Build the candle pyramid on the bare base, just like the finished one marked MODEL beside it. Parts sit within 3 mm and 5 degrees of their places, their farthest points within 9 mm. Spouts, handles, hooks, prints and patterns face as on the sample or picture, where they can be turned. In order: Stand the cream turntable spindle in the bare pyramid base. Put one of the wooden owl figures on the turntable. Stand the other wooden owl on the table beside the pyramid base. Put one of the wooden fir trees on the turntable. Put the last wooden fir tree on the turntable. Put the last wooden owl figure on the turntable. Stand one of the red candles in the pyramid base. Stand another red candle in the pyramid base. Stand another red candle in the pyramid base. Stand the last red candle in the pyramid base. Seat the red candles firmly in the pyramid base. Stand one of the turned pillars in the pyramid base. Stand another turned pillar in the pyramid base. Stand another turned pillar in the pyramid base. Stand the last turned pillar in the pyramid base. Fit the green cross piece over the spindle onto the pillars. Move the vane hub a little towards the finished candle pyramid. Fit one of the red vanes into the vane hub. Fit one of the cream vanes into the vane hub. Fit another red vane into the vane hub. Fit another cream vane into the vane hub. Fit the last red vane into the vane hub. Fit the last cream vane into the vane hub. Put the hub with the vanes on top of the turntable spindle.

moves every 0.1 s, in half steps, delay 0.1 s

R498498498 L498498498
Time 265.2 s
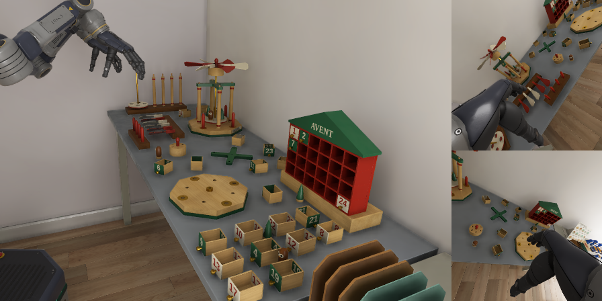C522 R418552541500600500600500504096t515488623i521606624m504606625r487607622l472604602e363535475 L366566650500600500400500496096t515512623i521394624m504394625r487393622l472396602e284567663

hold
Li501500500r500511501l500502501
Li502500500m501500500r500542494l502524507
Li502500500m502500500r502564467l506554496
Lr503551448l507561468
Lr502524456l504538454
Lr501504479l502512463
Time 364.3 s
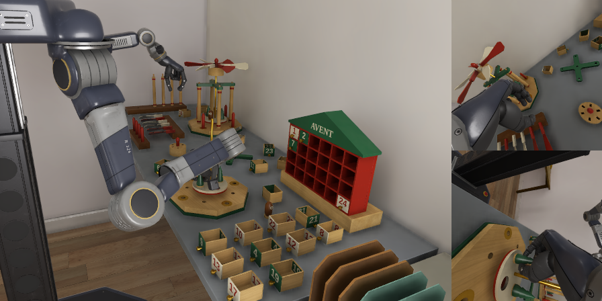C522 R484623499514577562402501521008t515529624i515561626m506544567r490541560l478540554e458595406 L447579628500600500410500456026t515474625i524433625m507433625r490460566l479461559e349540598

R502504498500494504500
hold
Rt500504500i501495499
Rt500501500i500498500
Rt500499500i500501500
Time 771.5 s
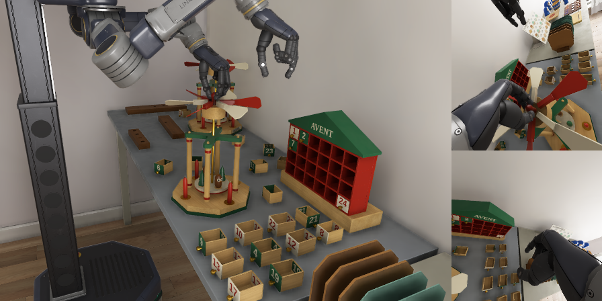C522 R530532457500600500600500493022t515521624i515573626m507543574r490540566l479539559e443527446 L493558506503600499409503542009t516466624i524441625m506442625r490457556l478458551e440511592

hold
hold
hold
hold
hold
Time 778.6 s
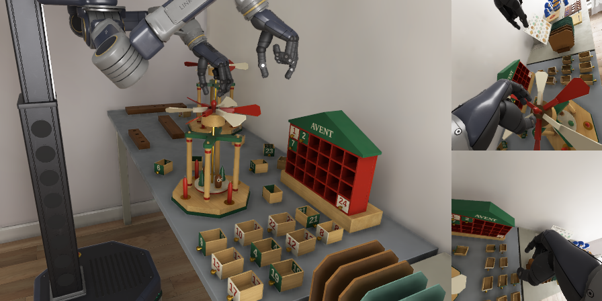C522 R530534457500600500600500495022t515521624i515573626m507543574r490540566l479539559e443529446 L493555507504600499409504542032t515477624i524430625m507430625r490460566l478461559e440510593

R486586495500468500500
R484592495500466498500e469558508
R484592495500466498500
R484592497500466500500
R486594497500466500500
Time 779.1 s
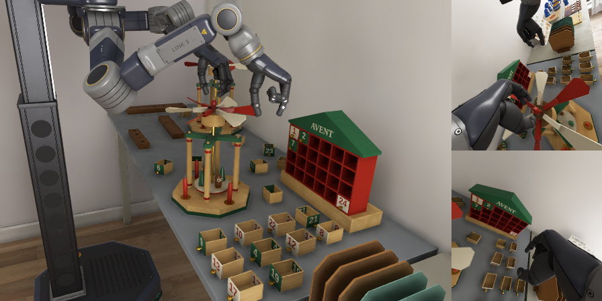C522 R527557455500600500597500524022t515521624i515573626m507543574r490540566l479539559e435544448 L493555506504600500409504542032t515477624i524430625m507430625r490460566l478461559e440510593

R486594497500464500500
R486594495500464500500e491532515
R486592495500466500500e495524514
R484592495500466500500e501522516
R484592497500466498500e509520517
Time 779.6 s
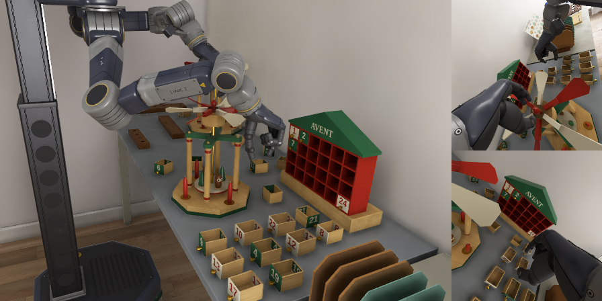C522 R524584454500600500584500554022t515521624i515573626m507543574r490540566l479539559e432555453 L493555507504600499409504542032t515477624i524430625m507430625r490460566l478461559e440510593

R486592497498466498500e515516515
R486590497498466500500
R486584497500468500500
R490564497500476500500
R492542497498484500500
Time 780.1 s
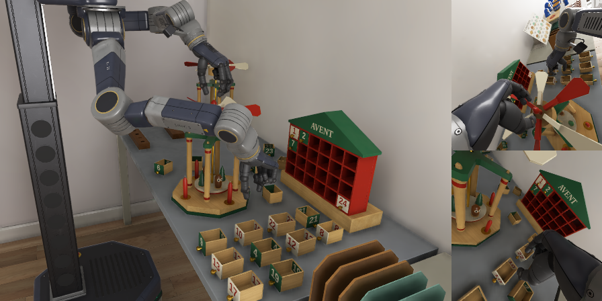C522 R521610452500600500563500578022t515521624i515573626m507543574r490540566l479539559e436559458 L493555507504600499409504542032t515477624i524430625m507430625r490460566l478461559e440510593

R494518500498490498500
hold
R498496502500500500500
R498498500
hold
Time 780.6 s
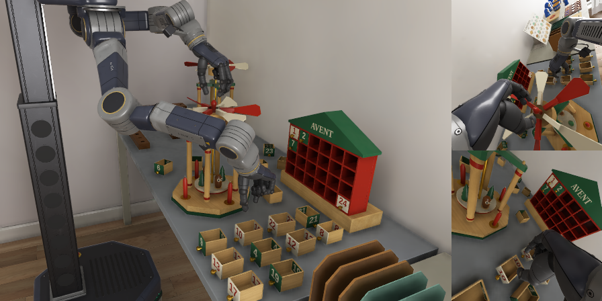C522 R520616452500600500556500583022t515521624i515573626m507543574r490540566l479539559e439559459 L493555507504600499409504542032t515477624i524430625m507430625r490460566l478461559e440510593

hold
L498498498500500504500
L500498496501500508500
hold
L498498500500500502500
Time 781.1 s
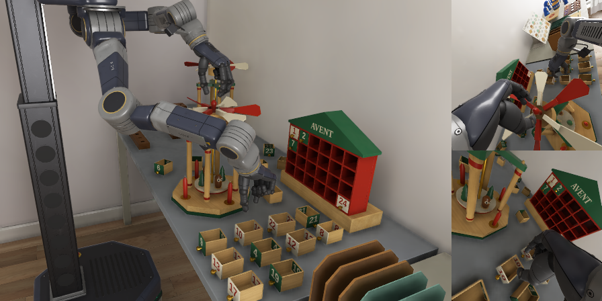C522 R520616452500600500556500583022t515521624i515573626m507543574r490540566l479539559e439559459 L493555506502600500409502542032t515477624i524430625m507430625r490460566l478461559e440510591

hold
hold
L496516502t500497500i500503500m500503500
L494534502t500496500i499502500m500501500
L496536502t500497500i500502500m500502500
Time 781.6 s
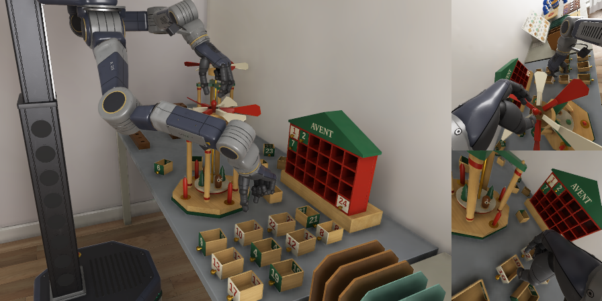C522 R520616452500600500556500583022t515521624i515573626m507543574r490540566l479539559e439559459 L493556506500600500409500542031t515476624i524431625m507430625r490460566l478461559e440511591

L498528502t500496500i500502500m500501500
L496518502t500498500i500504500m500503500
L496508502t500496500i500505500m500504500
Lt500496500i500505500m500504500
Li500505500m500504500
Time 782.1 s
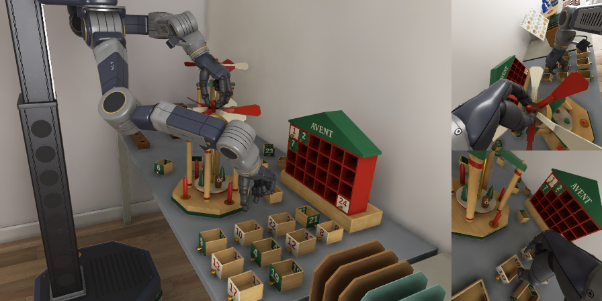C522 R521616452500600500556500583022t515521624i515573626m507543574r490540566l479539559e439559459 L493564506500600500409500542021t515471624i524436626m507434625r490460566l478461559e440515591

Lt500496500i500506500m500504500
Lt500496500i500506500m500504500
Lt500496500i500506500m500505500
Lt500499499i500502499m500501500
Lt500494498i499503499m500502499r500500499
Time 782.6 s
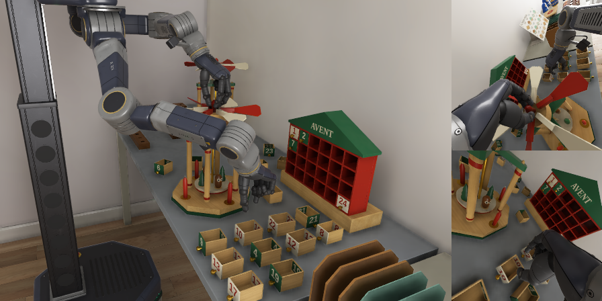C522 R520616452500600500556500583022t515521624i515573626m507543574r490540566l479539559e439559459 L493564506500600500409500542011t515467625i524443626m507439625r490460566l478461559e440515591

Lt501488496i499504498m499503498r500500497l501500497
Lt501486496i498506498m499505498
Lm500505497r500500497
Lm500506497r500500497l500500498
Li499507497l500500498
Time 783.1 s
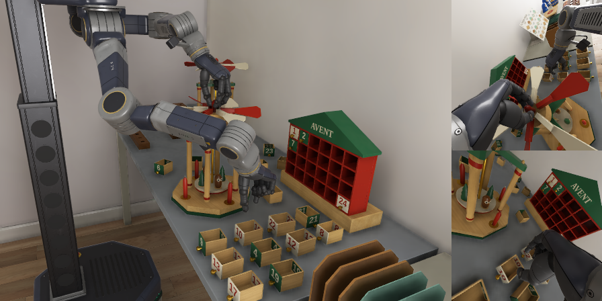C522 R521616452500600500556500583022t515521624i515573626m507543574r490540566l479539559e439559459 L493564506500600500409500542009t515465624i524443626m506439625r491460563l479461557e440515591

Lr500500497l500499498
hold
Li499506498r500500497l500499498
hold
hold
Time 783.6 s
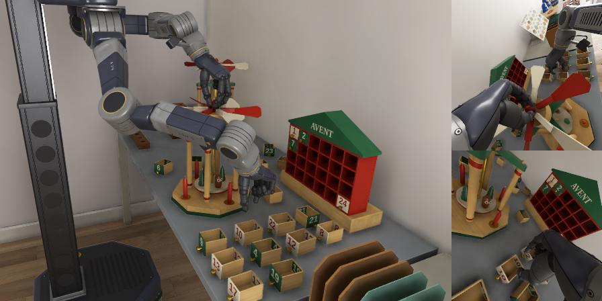C522 R520616452500600500556500583022t515521624i515573626m507543574r490540566l479539559e439559459 L493564506500600500409500542009t515465624i524444625m506440625r491460559l479460554e440515591

Li498506498r499499499l500499498
L496498502500498500500
L496498502500494500500
L496498502500494498500r500498499e499494490
L496498502500496498500e498492494
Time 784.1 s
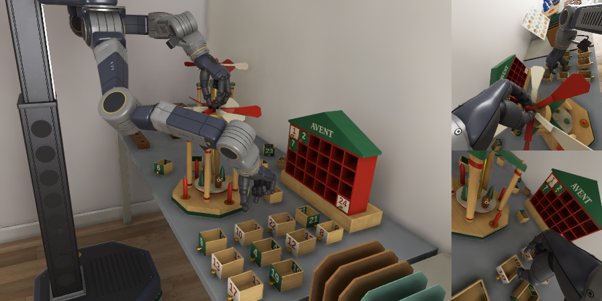C522 R520616452500600500556500583022t515521624i515573626m507543574r490540566l479539559e439559459 L493564506499600500408500540009t515465624i524444625m506439625r490459557l478458551e440515591

L496498502498496500500
hold
L498498502500498500500
hold
hold
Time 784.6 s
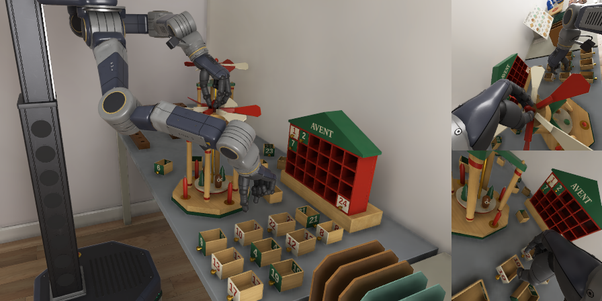C522 R520616452500600500556500583022t515521624i515573626m507543574r490540566l479539559e439559459 L493564506500600499407500537009t515465624i524444625m506440625r490458556l478458551e440514591

hold
L498498502500498500500
L498498502500496500500
L496498502500492500500
L496498502500490500500
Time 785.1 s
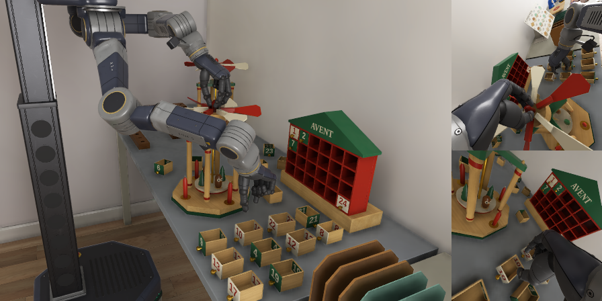C522 R520616452500600500556500583022t515521624i515573626m507543574r490540566l479539559e439559459 L493564506500600500407500536009t515465624i524444625m506440625r490458556l478458551e440514590

L496498502500492500500t503488497m500507498r500499499
L496498500500494500500
L496498500500496498500
hold
hold
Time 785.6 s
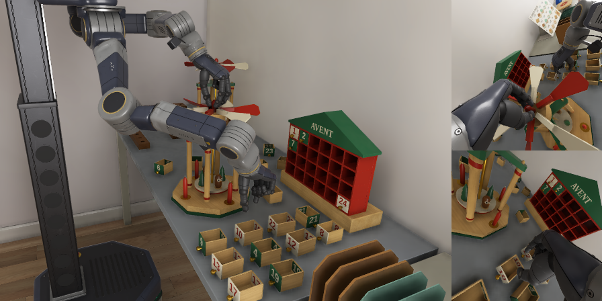C522 R520616452500600500556500583022t515521624i515573626m507543574r490540566l479539559e439559459 L493564506500600499404500529009t516465624i524444625m506440625r490457556l478458551e439513589

L498500504
L498500502
L498498498506500504500
L498498496510502507500
L500498496508502507500
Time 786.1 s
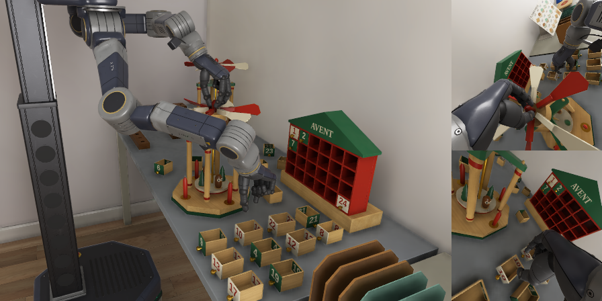C522 R520616452500600500556500583022t515521624i515573626m507543574r490540566l479539559e439559459 L493564506499600501404499529009t516465624i524444625m506440625r490457556l478458551e439513587

L500498498504500506500
L500498500502496504500
L498498502500494502500
L496498502498494500500t501488496m500506497
L496498502500494500500
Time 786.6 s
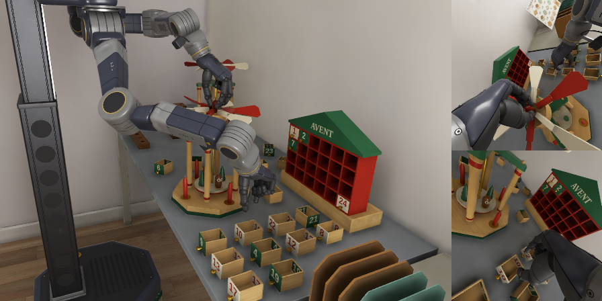C522 R521616452500600500556500583022t515521624i515573626m507543574r490540566l479539559e439559459 L494564505494600505404493527009t516465624i524444625m506440625r490457556l478458551e437513582

L498498502500496500500
hold
hold
hold
L500498502502500504500
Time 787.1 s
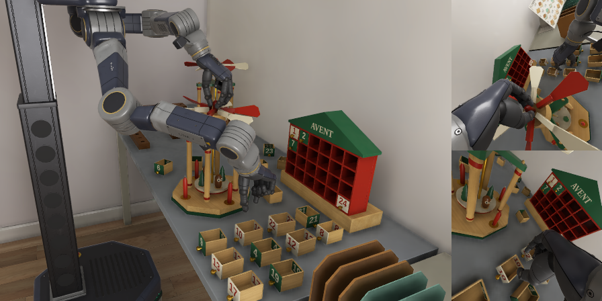C522 R520616452500600500556500583022t515521624i515573626m507543574r490540566l479539559e439559459 L494564505494600504403493525009t516465624i524444625m507440625r490457556l478458551e437513581

L502498500503500510500
hold
L496498500500498502500
L496498502500494500500
L496498504500492500500
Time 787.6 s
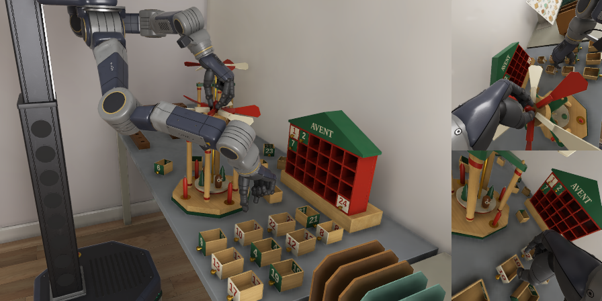C522 R520616452500600500556500583022t515521624i515573626m507543574r490540566l479539559e439559459 L494564505489599506404488524009t516466624i524444625m507440625r490457556l478458551e435513578

L496498504500494500500
hold
Lt500488495i499505498
hold
L498498502
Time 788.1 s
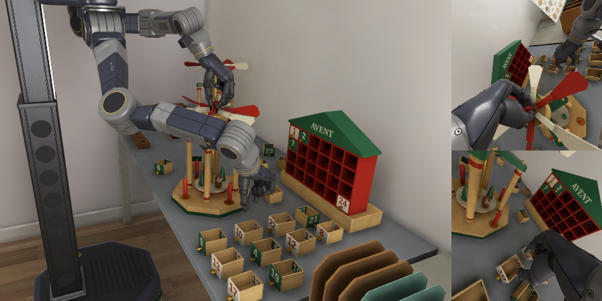C522 R520616452500600500556500583022t515521624i515573626m507543574r490540566l479539559e439559459 L494564505488599505403487520009t516466624i524444625m507440625r490457556l478458551e435513577

L500496500500500502500
L502496500502500506500
hold
L496496500500498502500
L496496502500494500500
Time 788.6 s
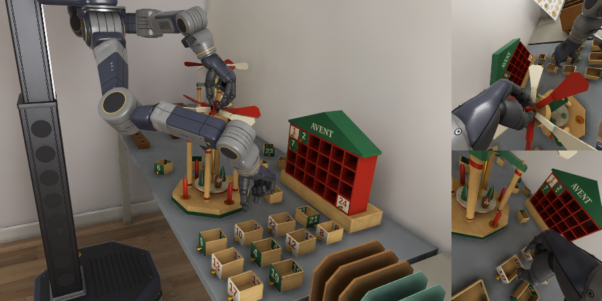C522 R520616452500600500556500583022t515521624i515573626m507543574r490540566l479539559e439559459 L495564505485599506403484520009t515466624i524444625m507440625r490457556l478458551e433513574

L496496504500492500500t500491498i499502499m500504498
L496496504500494500500
L496496502
hold
hold
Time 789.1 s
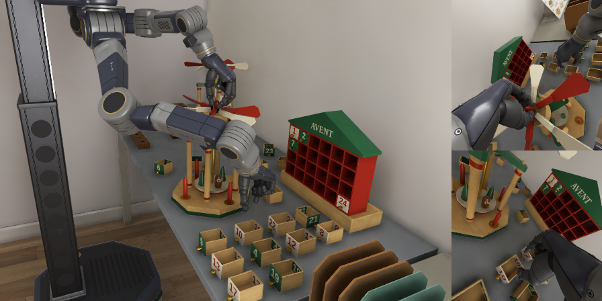C522 R520616452500600500556500583022t515521624i515573626m507543574r490540566l479539559e439559459 L495564505484599505402484515010t515466624i524444625m507440625r490457556l478458551e432513572

L496498504500498498500
L496498504500496498500
L496498504500494500500
L496496502500492500500
L496496502500492500500
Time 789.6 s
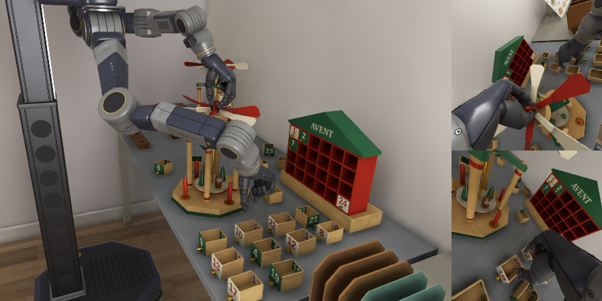C522 R520616452500600500556500583022t515521624i515573626m507543574r490540566l479539559e439559459 L495564505485599505402484512010t515466624i524444625m507440625r490457556l478458551e432513572

L496498504500494500500
hold
hold
hold
hold
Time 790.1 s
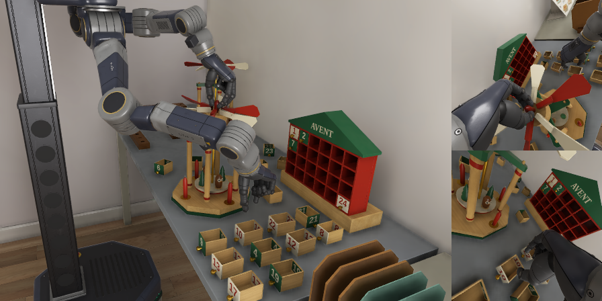C522 R520616452500600500556500583022t515521624i515573626m507543574r490540566l479539559e439559459 L495564505484599504402484508010t515466624i524443625m507439625r490457556l478458551e431512570

hold
hold
L494496504
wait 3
L496498504500498500500
L496498504500496500500
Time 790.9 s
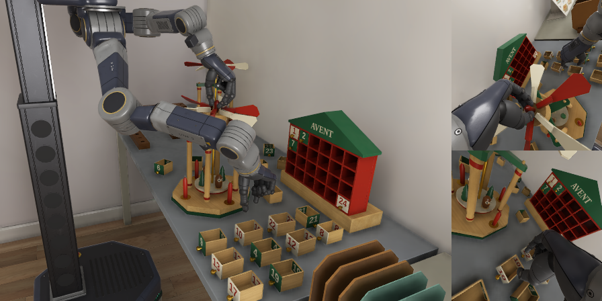C522 R521616452500600500556500583022t515521624i515573626m507543574r490540566l479539559e439559459 L495563505484599505402484508010t515466624i524443625m507439625r490457556l478458551e431512571

L496498502500496500500
L496496502500496498500
L492496503498498494500
L488496505499500490500
L486498505499500488500
